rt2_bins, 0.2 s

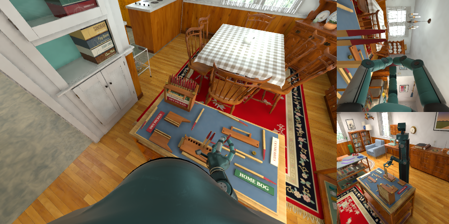R 338 -271 1130, 87 -49 1, -27 -47 84, 8, tips 0 -9 151, 8 5 150, -16 9 153. Base. Camera 104 1 1679, 59 1 -81, 1 -100 0

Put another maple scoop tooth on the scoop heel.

0 139 135 116 133 125 127 255 128 128 128 128 128 128 128 128 128 128 128 128
